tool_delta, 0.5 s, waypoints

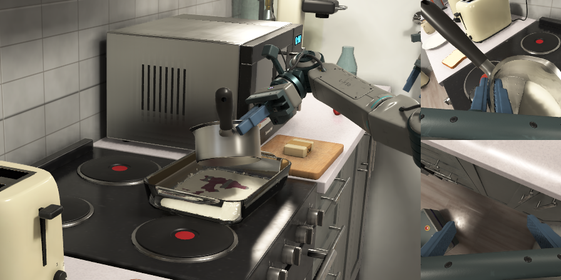R 656 457 2136, -42 90 -9, -15 3 99, 110. L 72 362 1300, -68 44 -58, -49 32 81, 9. Camera 1451, 1 29 96, 100 -4 0

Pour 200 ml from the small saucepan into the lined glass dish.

R500500500500500500500 L482504493491488467491
